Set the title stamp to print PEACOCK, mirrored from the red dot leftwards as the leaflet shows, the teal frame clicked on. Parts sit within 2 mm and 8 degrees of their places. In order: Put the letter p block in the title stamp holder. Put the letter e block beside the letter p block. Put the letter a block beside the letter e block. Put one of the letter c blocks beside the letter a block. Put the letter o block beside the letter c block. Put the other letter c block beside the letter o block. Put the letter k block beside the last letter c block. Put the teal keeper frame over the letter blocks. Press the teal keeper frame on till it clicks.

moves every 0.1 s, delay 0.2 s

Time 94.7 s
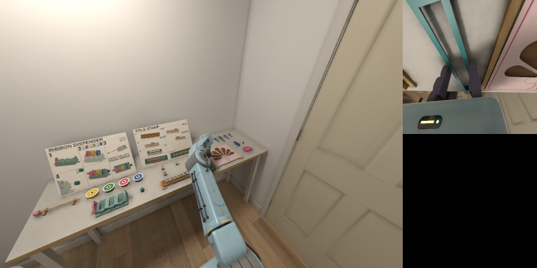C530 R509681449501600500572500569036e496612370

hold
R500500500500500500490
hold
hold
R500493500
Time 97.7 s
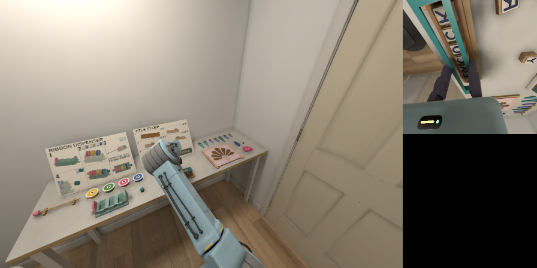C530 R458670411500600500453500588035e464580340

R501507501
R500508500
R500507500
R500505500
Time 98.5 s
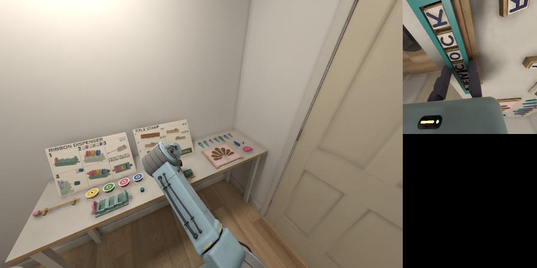C530 R458675411501600501453500588035e463583341

hold
R500501500500500500510
R500501501500500500508
R500499501
R500497501
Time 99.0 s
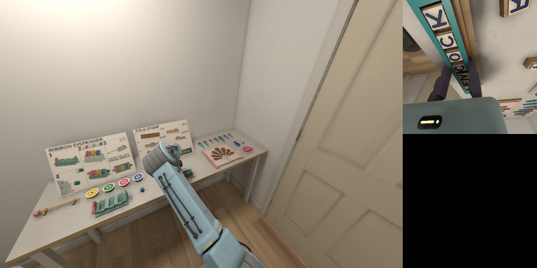C530 R458676412500600501453499588035e463583341

R499493501499500500500
R500491500
R501493498
R502497496500500501484
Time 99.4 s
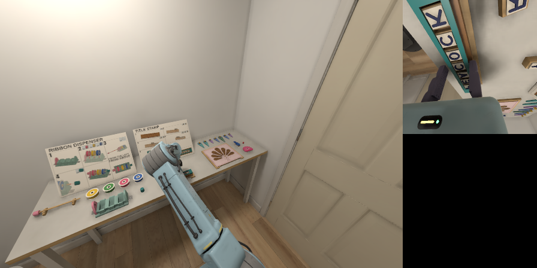C530 R458674412501600500453500588043e463583341

R502500497
R502501498500500500500
R500501499
R500502500
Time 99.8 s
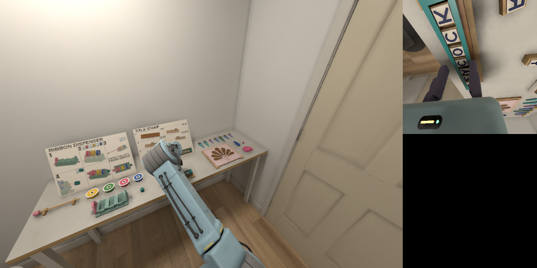C530 R459673411500600500453500588037e464581340

R500502500
R500503500
R500507500
R500510500
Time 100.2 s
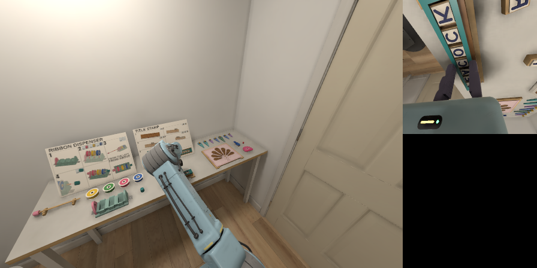C530 R459673410500600500453500588027e464581340

R500513500
R500516500
R500516500
R500515500
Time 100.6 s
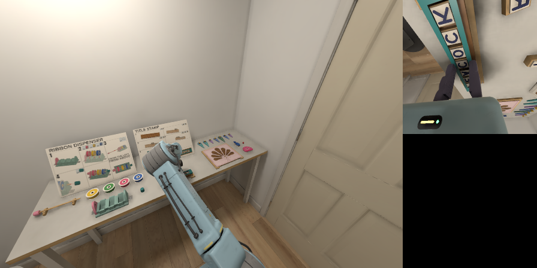C530 R459674411500600500453500588027e463582341

R500509500
R500503500
R500499500
R500497500500500500516
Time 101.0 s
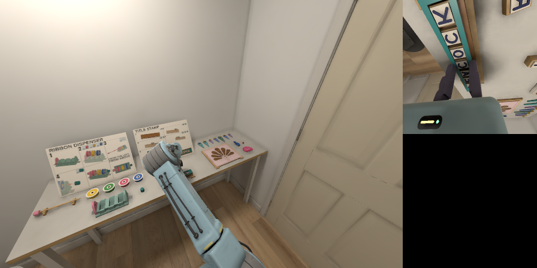C530 R459674411500600500453500588027e463582341

R499496501
R498497503
R498500504
R499502504
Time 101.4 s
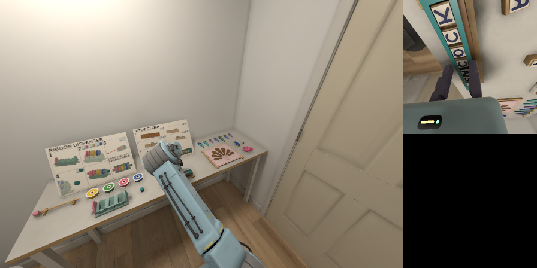C530 R459673411500600500453500588038e464581341

R499505502
R499507500500500500497
R500507499
R501505499
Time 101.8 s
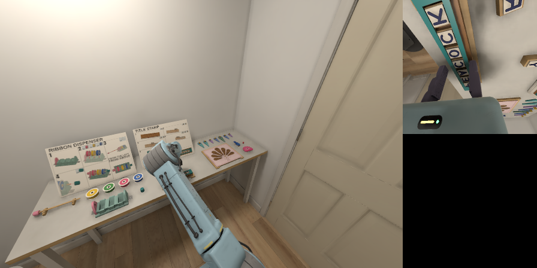C530 R458674412500600500453500588043e464582342

hold
hold
R500500500500500500487
hold
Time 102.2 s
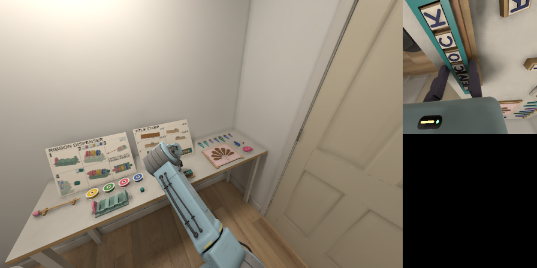C530 R458676412500600500453500588040e463583342

hold
hold
hold
R499500500501500500490
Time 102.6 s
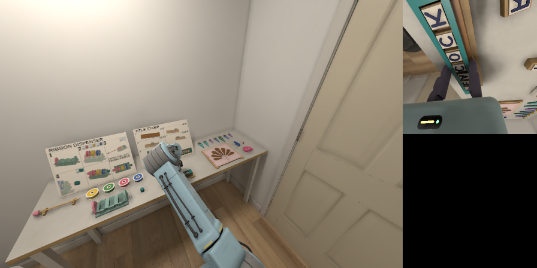C530 R458676412500600500453500588035e463583342

hold
R499498500
R500497500
hold
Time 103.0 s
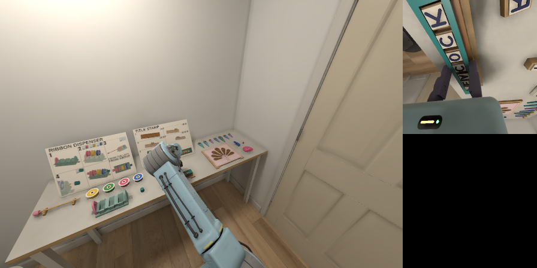C530 R458676412500600500453500588035e463583342

hold
hold
R500501501
R500502501500500500504
R500502500
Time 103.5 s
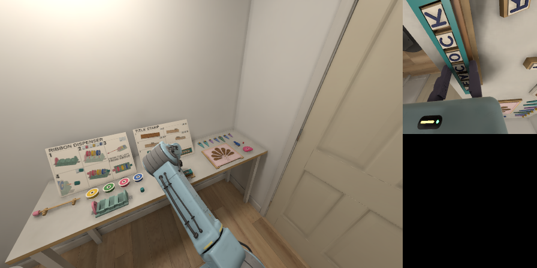C530 R458675411500600500453500588035e463583341

R500501500500500500513
R499500501
hold
hold
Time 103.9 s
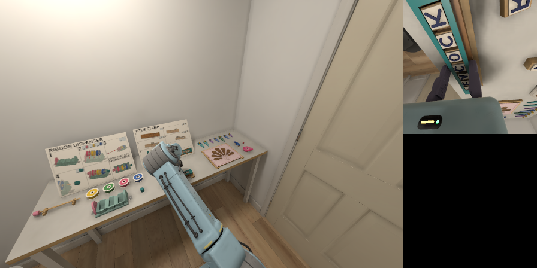C530 R458676412500600500453500588042e463583342

R500498500
R500492500
R500484499
R500471492e500481486
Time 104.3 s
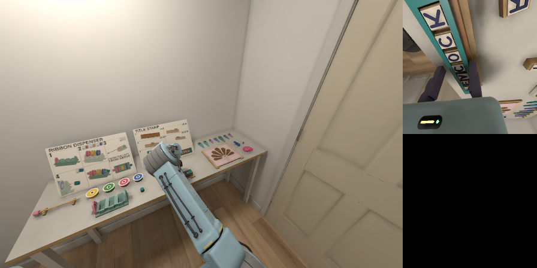C530 R458676412500600500453500588048e463583342

R501460483e500471478
R501457476
R501463474
R500477478
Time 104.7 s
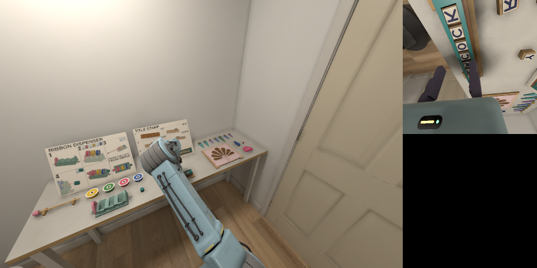C530 R458664408500600500453500588048e464575336

R500488484
R501496492
R500499496
hold
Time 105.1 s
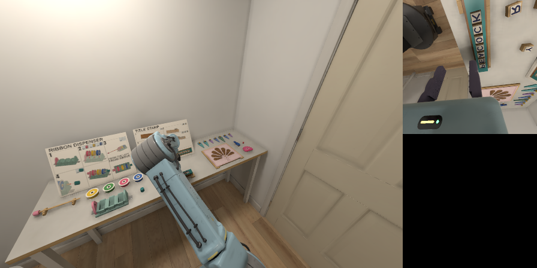C530 R458653399500600500453500588048e465564327

R500500500
hold
hold
hold
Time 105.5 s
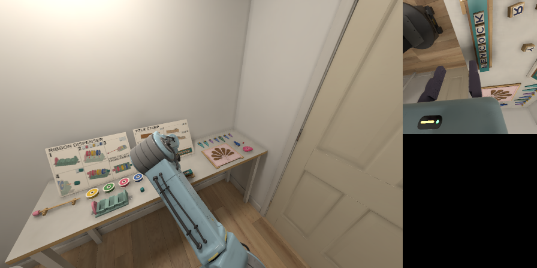C530 R458652398500600500453500588048e465563326

hold
hold
hold
hold
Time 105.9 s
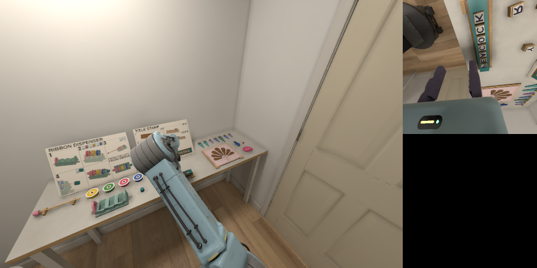C530 R459652398500600500453500588048e465563326

hold
hold
hold
hold
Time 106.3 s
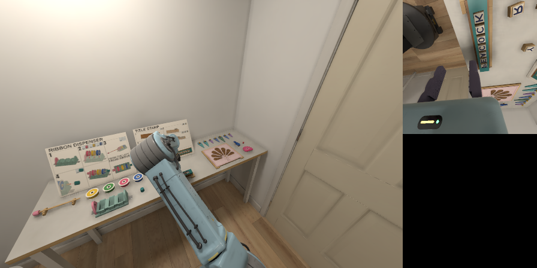C530 R458652398500600500453500588048e465563326

done
